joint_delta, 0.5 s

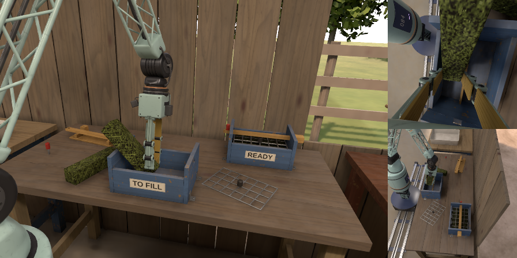R joints 21 24 126 -7 40 -106, 505 -214 119, -20 -1 -98, 98 1 -20, 58. Torso joints 57. Base. Camera -301 -507 580, 92 17 -37, 19 -98 4

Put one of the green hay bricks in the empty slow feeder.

R496527516482452524510 B500500500
